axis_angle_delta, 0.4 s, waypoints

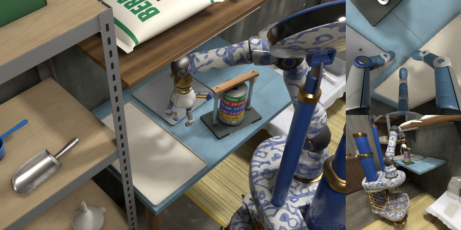R 249 418 849, 1 -4 -100, -67 74 -4, 38, tips 0 -27 146, 23 14 147, -23 13 146. Base. Camera -827 715 2091, 65 -16 -74, -23 -97 0

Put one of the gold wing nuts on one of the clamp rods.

position: 10.7 3.2 -4.1; rotation: 0.20 0.06 0.98 4.1; gripper: 3.7; index: 0.0 0.0 0.0; middle: 0.0 0.0 0.0
